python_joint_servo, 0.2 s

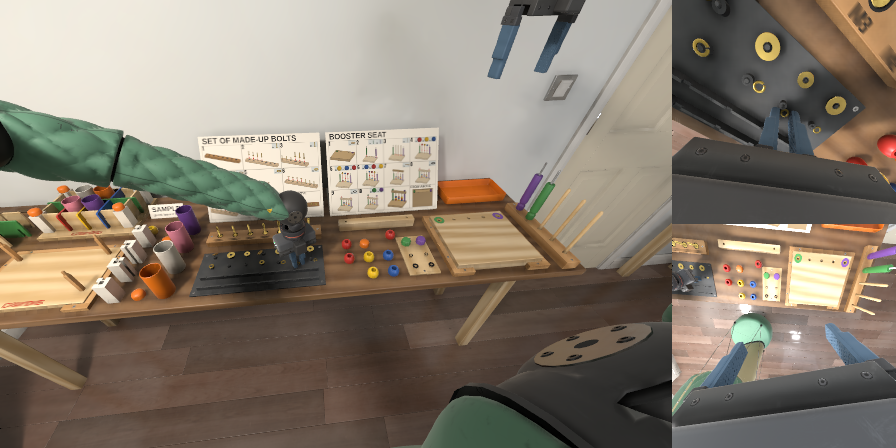R joints 20 119 0 116 124 -97 23, 490 -556 524, 0 0 -100, 0 -100 0, 110. L joints 103 7 -125 102 -83 55 -83, 654 -140 12, 0 0 -100, 13 -99 0, 14. Torso joints 678. Base. Camera 137 -40 619, 69 -30 -66, -40 -92 0
right.servo_j([0.355, 2.075, 0.009, 2.030, 2.169, -1.685, 0.405])
right.gripper.move(0.110)
left.servo_j([1.803, 0.121, -2.177, 1.785, -1.445, 0.962, -1.456])
left.gripper.move(0.014)
torso.move(0.678)
base.move(0.000, 0.000, 0.000)

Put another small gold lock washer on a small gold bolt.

left.servo_j([1.802, 0.121, -2.179, 1.785, -1.445, 0.962, -1.456])
left.gripper.move(0.010)
